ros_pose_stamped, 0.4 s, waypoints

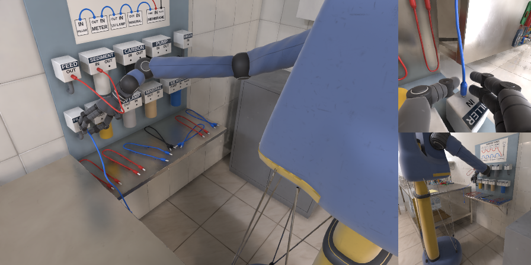R 861 357 983, 23 71 -67, -11 70 70, 18, tips 0 -21 177, 15 20 178, -15 20 178. Base. Camera -124 678 1644, 58 -58 -57, -69 -73 4
pose: {position: {x: 0.8606, y: 0.3573, z: 0.9835}, orientation: {x: -0.007, y: 0.914, z: 0.385, w: 0.126}}
gripper: {position: 0.0183}
thumb: {thumb_x: 0.0000, thumb_y: -0.0210, thumb_z: 0.1765}
index: {index_x: 0.0152, index_y: 0.0198, index_z: 0.1779}
middle: {middle_x: -0.0152, middle_y: 0.0199, middle_z: 0.1780}
base: {forward: 0.0000, left: 0.0000, turn_left: 0.000}

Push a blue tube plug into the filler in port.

pose: {position: {x: 0.8614, y: 0.3574, z: 0.9834}, orientation: {x: -0.007, y: 0.914, z: 0.385, w: 0.126}}
gripper: {position: 0.0042}
thumb: {thumb_x: 0.0000, thumb_y: -0.0131, thumb_z: 0.1766}
index: {index_x: 0.0152, index_y: 0.0127, index_z: 0.1779}
middle: {middle_x: -0.0152, middle_y: 0.0122, middle_z: 0.1780}
